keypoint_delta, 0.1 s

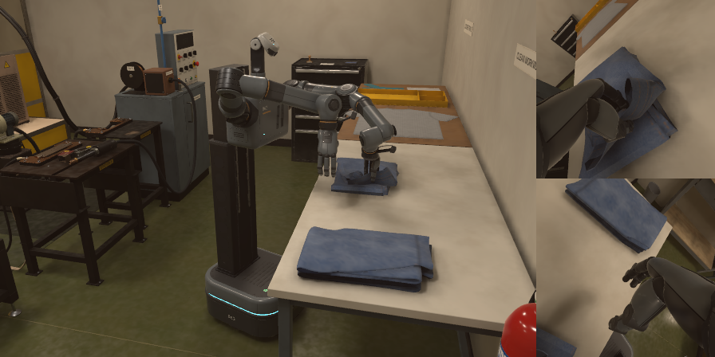R 221 585 1571, 10 91 41, -21 42 -89, 73, tips 17 2 123, 28 91 125, 6 91 125, -17 91 121. L 420 714 1750, -1 100 -7, -27 -7 -96, 9, tips 17 -36 122, 25 -62 124, 6 -63 124, -14 -60 121. Base. Camera 1590, -1 37 93, 100 2 0

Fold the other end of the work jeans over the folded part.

R500500500499502496501498503t500500500i500500500m500499500r500500500 L500499501497499490499502499t500505501i500498501m500498501r500495500
